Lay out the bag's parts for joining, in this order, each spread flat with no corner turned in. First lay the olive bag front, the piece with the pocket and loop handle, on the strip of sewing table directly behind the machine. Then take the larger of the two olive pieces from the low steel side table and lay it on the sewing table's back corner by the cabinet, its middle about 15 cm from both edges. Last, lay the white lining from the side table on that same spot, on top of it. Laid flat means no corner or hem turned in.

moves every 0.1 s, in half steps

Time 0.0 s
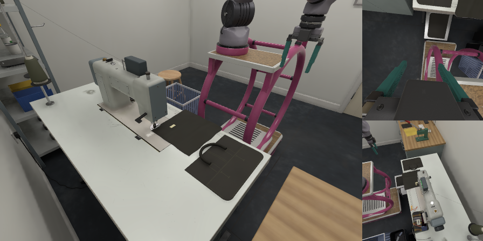C537 R610564418500600500428500569080e588425474

R502498501500500500497
R489504498
R471512490500500500492
R448522481
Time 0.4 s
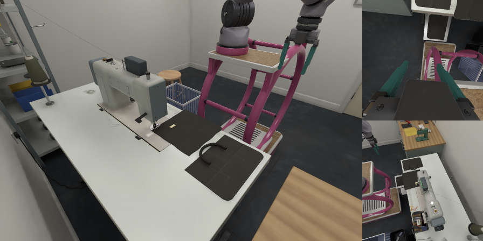C537 R605566416500600500428500569072e587425473

R431530474500500500494
R419536471
R413536469500500500494
R411538468
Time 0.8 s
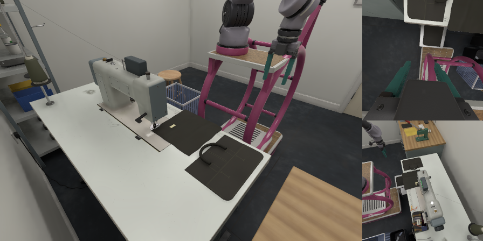C537 R587574409500600501428500569060e581429463

R412538466499500502494
R412538466
R411538468497500501494
R411538468
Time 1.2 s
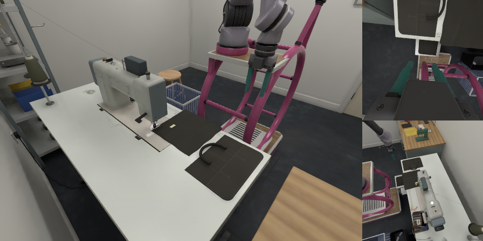C537 R567583401500600500428500569048e571435452

R412538466500500500494
R412538466
R413538469499500502494
R413536469
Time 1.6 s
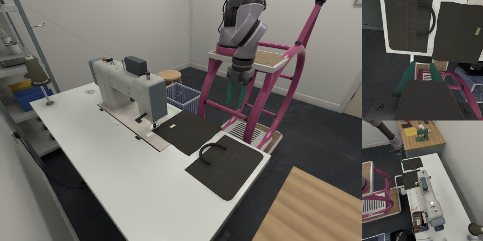C537 R548592394500600500428500569036e559444443

R412536466500500500495
R414536468
R421534470
R436528477
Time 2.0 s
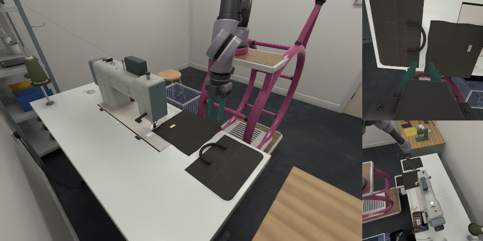C537 R530600387501600501428500569031e546453436

R452520483
R472510489
R491502496499500502497
hold
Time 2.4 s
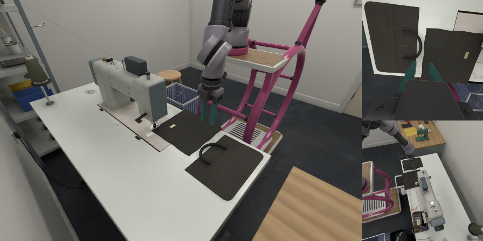C537 R524603385500600500428500569031e542458434

hold
hold
R502498501500500500497
hold
hold
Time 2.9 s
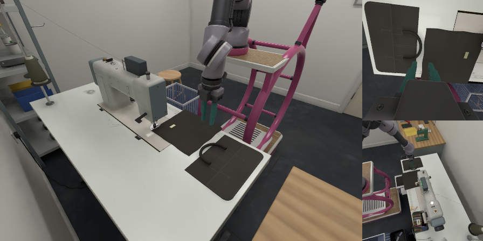C537 R524603385500600500428500569028e542458434

hold
hold
R501496503
R502494504
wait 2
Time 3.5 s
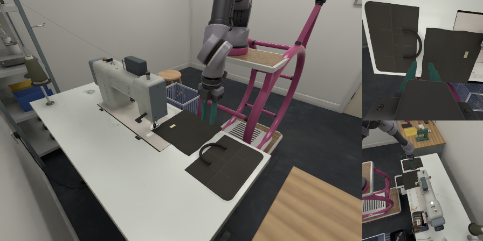C537 R525602385500600500428500569028e542457435

R501502498
R499518494
R497536491
R494556487
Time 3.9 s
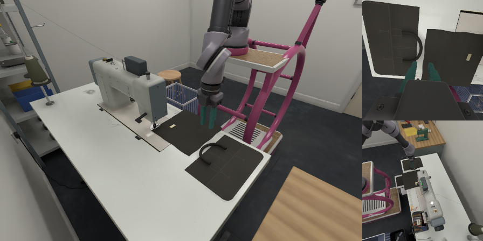C537 R524608383500600501428500569028e541461432

R495570482
R495570485
R496560488
R497550493
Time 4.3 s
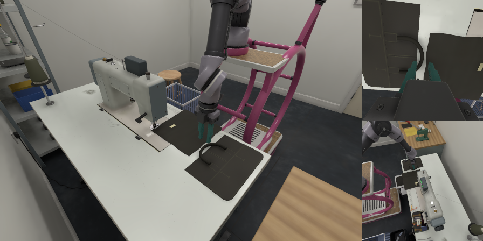C537 R522623380500600501428499569028e539473425

R499544497
R500538500
R502532501
R502518501
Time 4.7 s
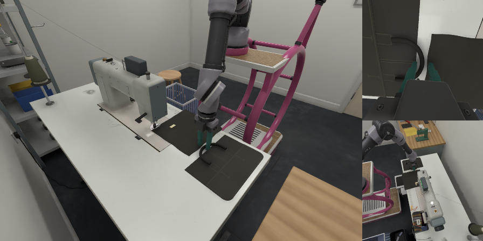C537 R522632380500600501428500569028e537481421

hold
hold
R502496501498500499472
hold
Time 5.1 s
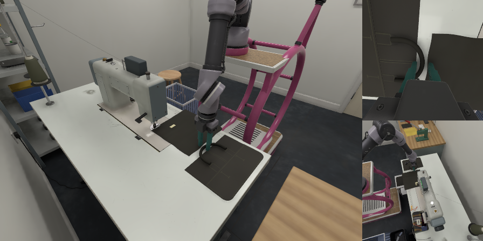C537 R522632380501600500428500569028e537481421

hold
hold
hold
hold
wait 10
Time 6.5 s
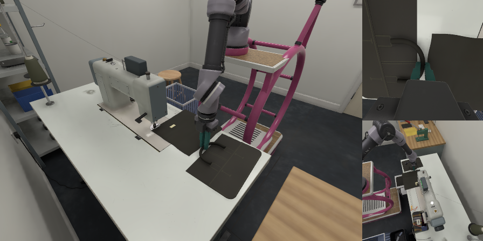C537 R522632380501600500428500569010e536481421

R503476495
R507452490
R512434486
R512426482500502500500
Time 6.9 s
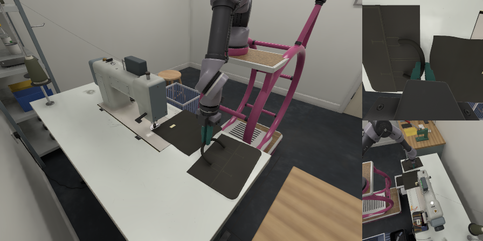C537 R524621377500600500428501570010e539475424

R509418475499506502500
R505414467499510502500
R500410460499516502500
R494408451498522503500
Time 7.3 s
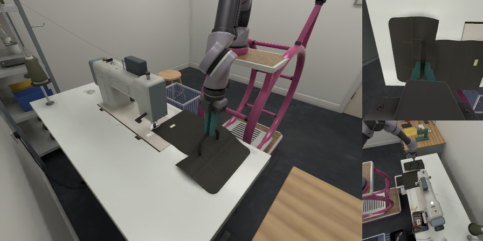C537 R524603369499600498435500576010e545465428

R486408448495526504500
R476410446495526504500
R458418447493530503500
R445426445492534502500
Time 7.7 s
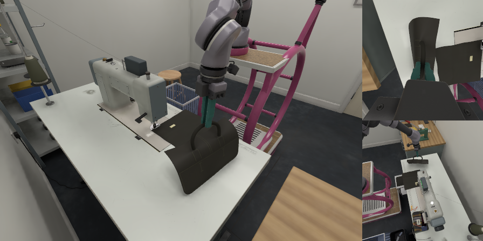C537 R517584357496600495454503589010e549460430

R431440448491534503500
R420450450490536505500
R416460457491536503500
R410464465491536503500
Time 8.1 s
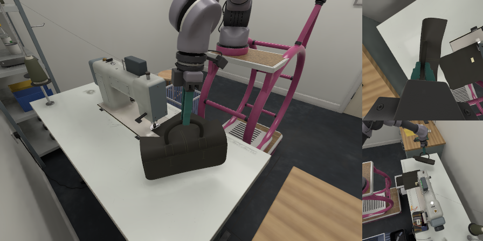C537 R499574346491599490479508597010e546464428

R407472475488536504500
R406476484486536503500
R402482493486534503500
R398488503487534501500
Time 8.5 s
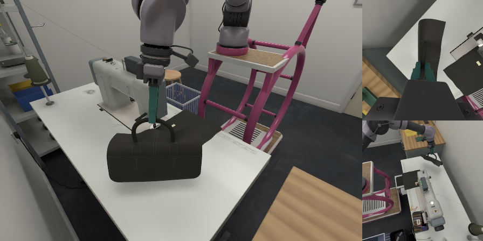C537 R478570343486598484506517598010e538469427

R396492509486534500500
R395496515484534502500
R395498522486534503500
R396498528487532501500
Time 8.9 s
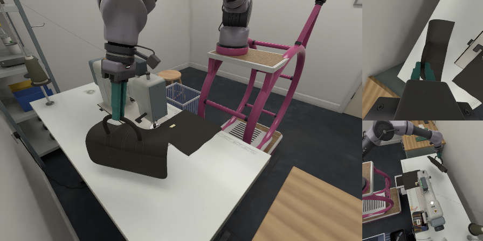C537 R457570346482596479528526593010e528475429

R399498534488528500500
R401500538488526500500
R404504545490522501500
R407502551492520502500
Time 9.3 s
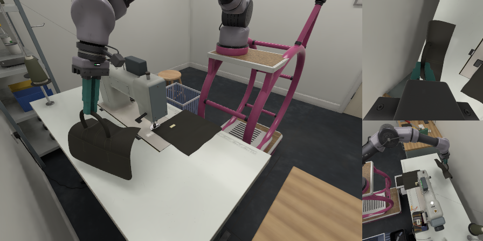C537 R432571355477594475547533582010e517480433

R411504556493516500500
R415506561493514500500
R417506565493512500500
R420506565493512500500
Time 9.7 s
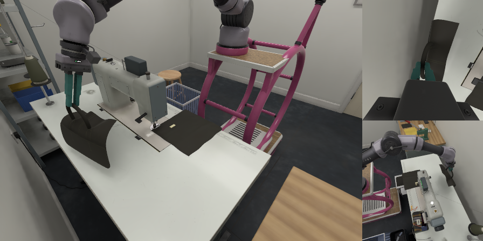C537 R413573369475593473555537575010e506483439

R422506564496510499500
R428504558496510499500
R446504546497508501500
R462502533497506501500
